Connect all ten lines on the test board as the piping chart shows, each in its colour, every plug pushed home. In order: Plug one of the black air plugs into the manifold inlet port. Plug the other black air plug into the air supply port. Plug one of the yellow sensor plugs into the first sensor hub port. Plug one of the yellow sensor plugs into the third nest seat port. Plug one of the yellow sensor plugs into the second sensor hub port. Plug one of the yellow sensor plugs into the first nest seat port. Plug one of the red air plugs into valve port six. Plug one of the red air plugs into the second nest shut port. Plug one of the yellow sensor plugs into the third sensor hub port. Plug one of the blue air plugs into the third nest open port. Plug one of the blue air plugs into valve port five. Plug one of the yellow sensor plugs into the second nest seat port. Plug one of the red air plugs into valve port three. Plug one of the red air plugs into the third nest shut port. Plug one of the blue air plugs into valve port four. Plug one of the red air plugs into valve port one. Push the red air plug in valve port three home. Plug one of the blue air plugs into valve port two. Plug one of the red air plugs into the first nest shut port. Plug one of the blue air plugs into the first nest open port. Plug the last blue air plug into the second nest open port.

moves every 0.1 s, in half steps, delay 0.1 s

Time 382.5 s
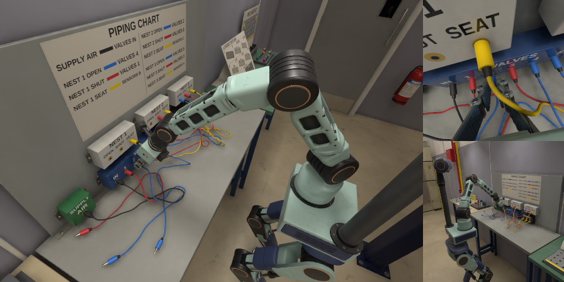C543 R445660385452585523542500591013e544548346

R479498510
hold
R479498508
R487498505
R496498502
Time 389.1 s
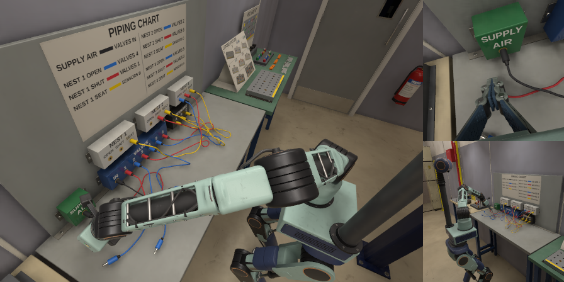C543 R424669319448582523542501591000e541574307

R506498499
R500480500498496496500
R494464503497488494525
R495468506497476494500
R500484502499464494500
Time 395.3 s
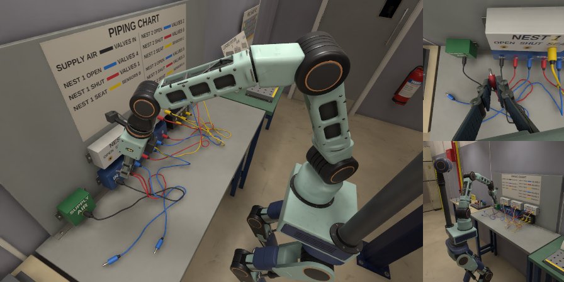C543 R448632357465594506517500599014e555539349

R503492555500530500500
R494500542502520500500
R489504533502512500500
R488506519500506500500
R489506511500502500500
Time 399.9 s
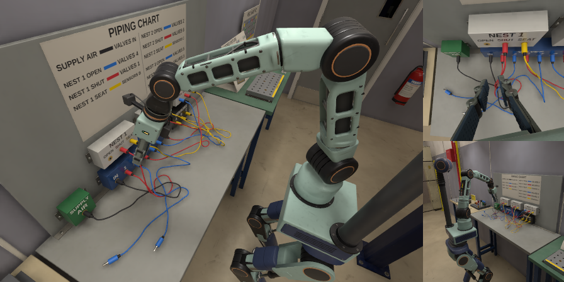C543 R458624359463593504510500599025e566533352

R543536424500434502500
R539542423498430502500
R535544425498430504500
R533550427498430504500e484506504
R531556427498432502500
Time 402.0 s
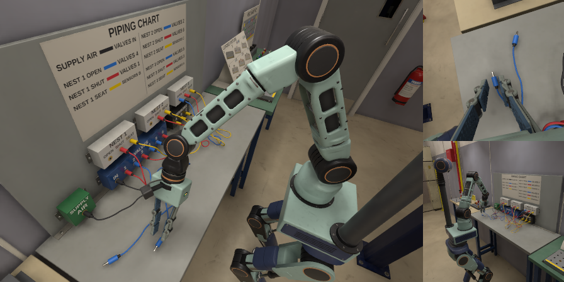C543 R476659320481591462410500543025e555538358

R500538500500496502500
R502532500
R500524500
R500516500
R500510500
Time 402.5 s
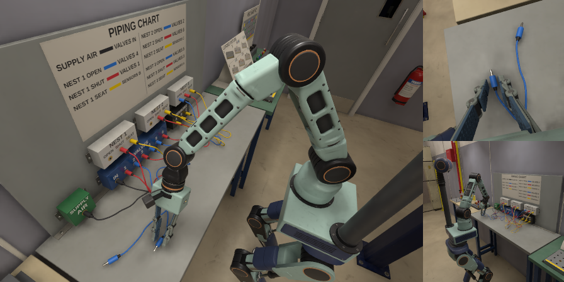C543 R476668320482590461409499541025e549542360

hold
hold
R500500500500500500475
hold
hold
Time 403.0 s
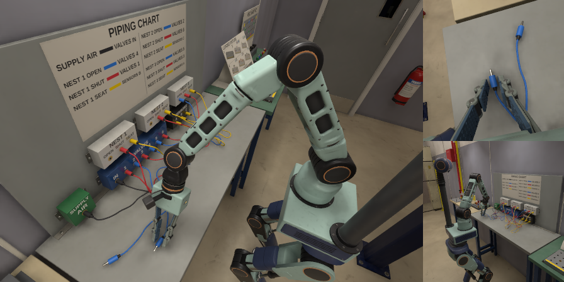C543 R476669320482590462409499541024e548543361

hold
hold
hold
hold
hold
R502486502
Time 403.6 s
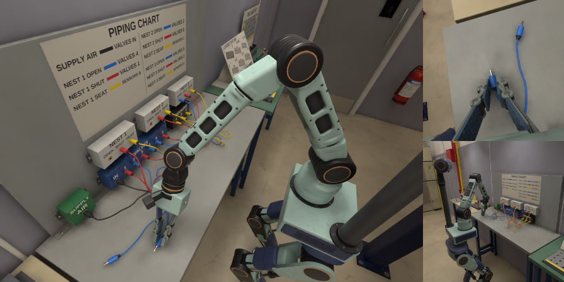C543 R476669320482590461409499541014e548543361

R501468506
R503444510
R503426512500502500500
R494426518500512500500
R484438525498526498500
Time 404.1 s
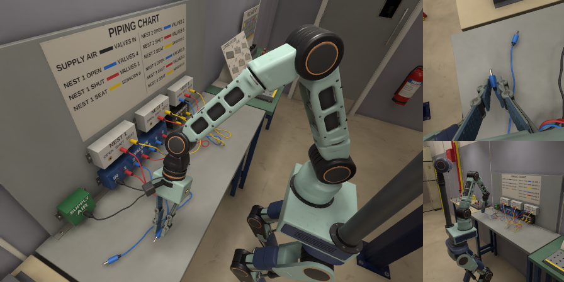C543 R477658322481590462409498542014e556538360

R470444537498544498500
R463446547500560500500
R457448552500570500500
R455456554500572500500
R453460556500574500500
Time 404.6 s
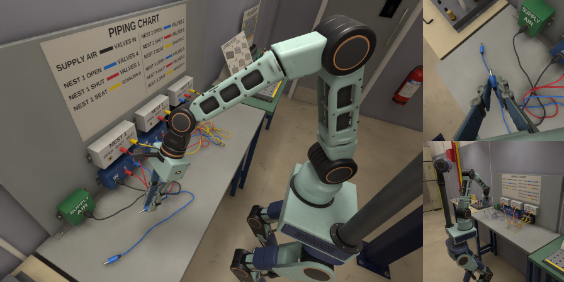C543 R469642333467590473437500578014e566532357

R452462558502574500500
R450468558502574500500e492508455
R446472559500574500500
R447478555500568502500
R451484552502560502500
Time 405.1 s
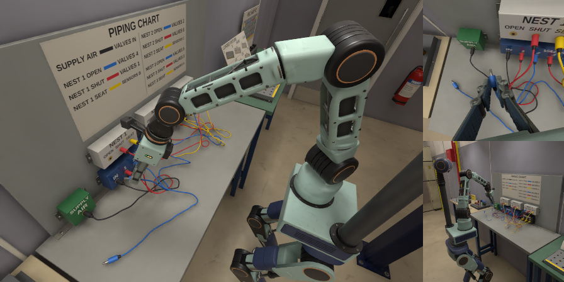C543 R454631350457590502508501600014e566533348

R458492540502546500500
R463496533502534500500
R471502525500520502500
R476504518500512502500
R481506512500506500500
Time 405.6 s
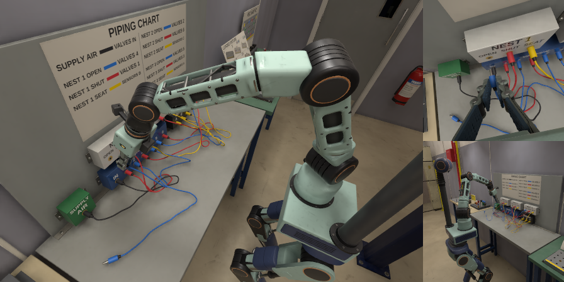C543 R444630359460590517540501592014e556540341

R485506509
R491504505
R498502502500500502500
hold
hold
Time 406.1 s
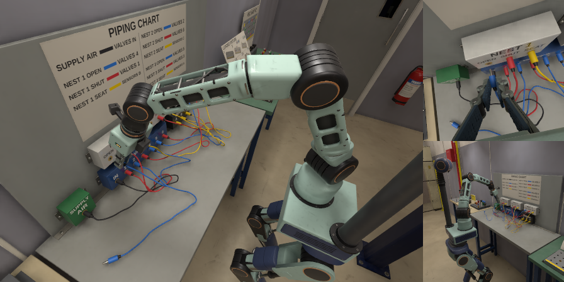C543 R441631362460590518543501590014e553542340

hold
hold
hold
R494500501500500498500
R488500503500498498500
R486500505
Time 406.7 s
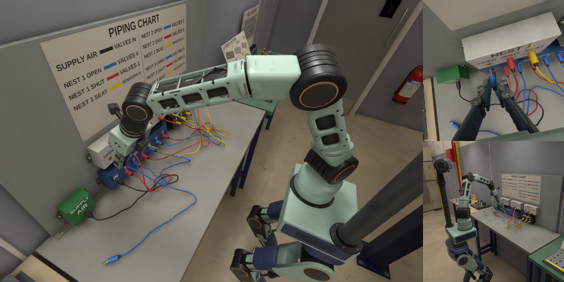C543 R440631362461590518542500591014e552543340

R487498507
R489500505
R489500505
R489500505
R487500505
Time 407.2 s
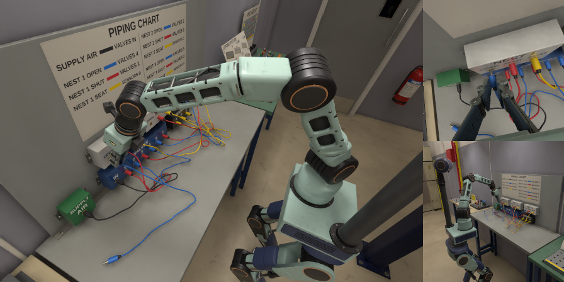C543 R438631363461590518542500591014e549545341

R481498506
R479498508
R477500508
R473500510
R473500510
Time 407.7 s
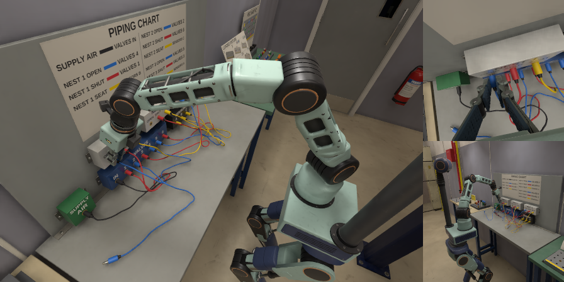C543 R435631364463591517542500591013e546547342

R477498508
hold
R481498506
R490498503
R498498500
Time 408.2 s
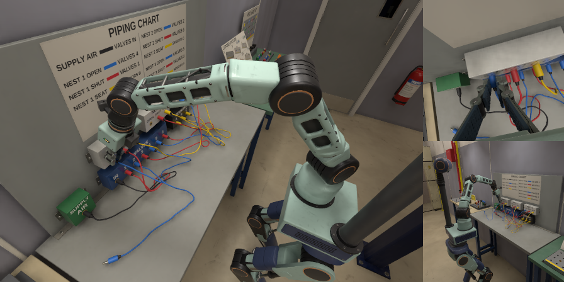C543 R434631365463591517542500591013e544548343

R502498496
R507498495502500502500
hold
hold
R506498497500500498511
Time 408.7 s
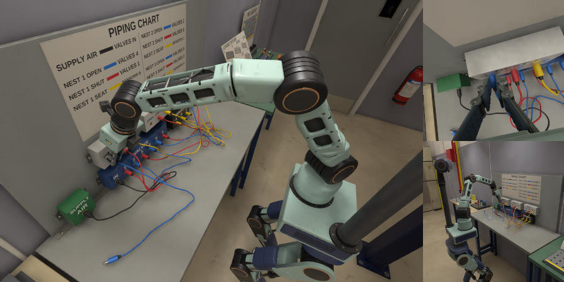C543 R434631365461590518542500591013e547546342

hold
hold
hold
R502498498
R506484497
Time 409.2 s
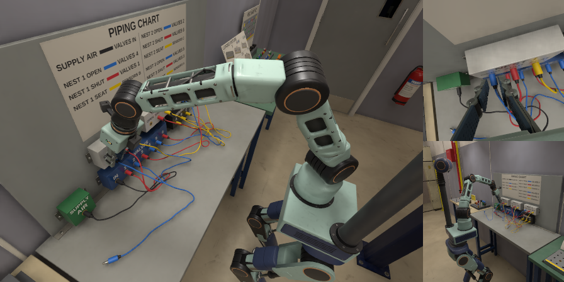C543 R435631364461590518542500591024e547546341

R517470492
R534462477500496500500
R552462459500492500500
R555478431498480500500
R547502408500468500500
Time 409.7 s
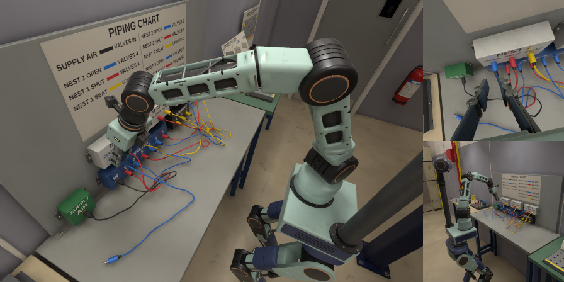C543 R442623359460590517539500592025e556540341

R530528396500458498500
R516544389500452498500
R506556392500450498500
R502562392498450498500
R495566401498454500500e465522489
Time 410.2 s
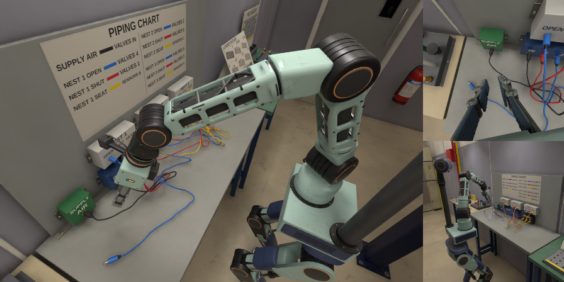C543 R450633327458591499495499600024e561537340

R490568415498458500500e459528488
R491566429498464500500
R491560447498474500500
R493548465498484502500
R496538478498490502500
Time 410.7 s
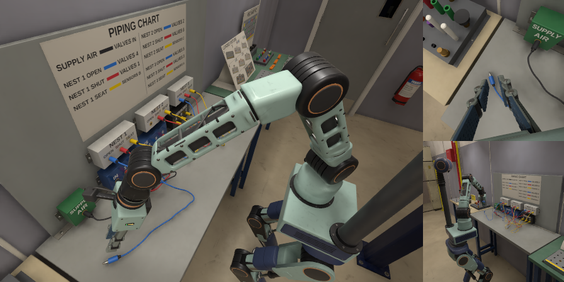C543 R448649308461591485465500593025e551545337

R499528490
R498520496500498500500
R498510498
R500502500
hold
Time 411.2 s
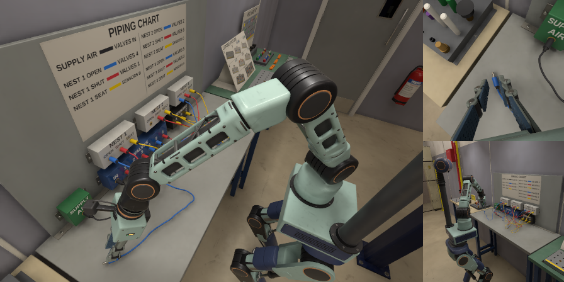C543 R447656305461591483460500592024e547548337

hold
R498520502500498500500
R498538502500494500500
R498546502
R500540500500496500500
